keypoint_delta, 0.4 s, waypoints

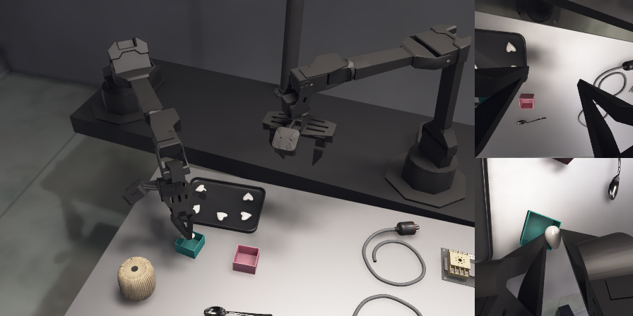R -109 809 660, 15 91 -38, 18 -40 -90, 19. L 139 692 779, 7 100 1, 92 -6 -38, 66. Camera 868, 0 66 75, 100 0 0

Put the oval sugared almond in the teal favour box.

R500504500501498496499502504 L500500500500500500500500500
